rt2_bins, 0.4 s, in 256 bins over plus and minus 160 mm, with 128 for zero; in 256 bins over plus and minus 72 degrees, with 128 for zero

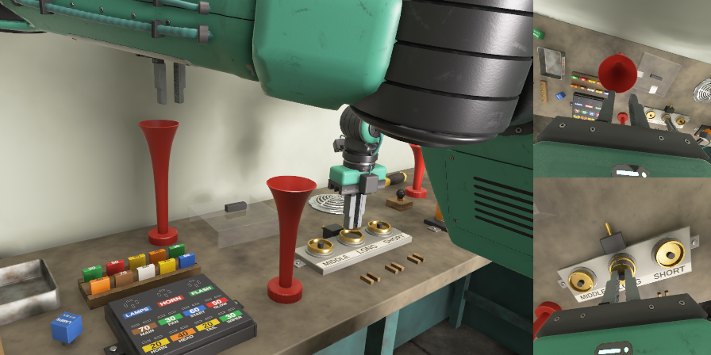R 473 -120 59, 0 0 -100, -12 -99 0, 11. L 675 193 304, 1 0 -100, 11 -99 0, 25. Base. Camera -103 508 412, 78 -55 -30, -56 -83 4

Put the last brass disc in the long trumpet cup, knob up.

0 128 128 124 128 128 128 255 128 128 128 128 128 128 198 128 128 128
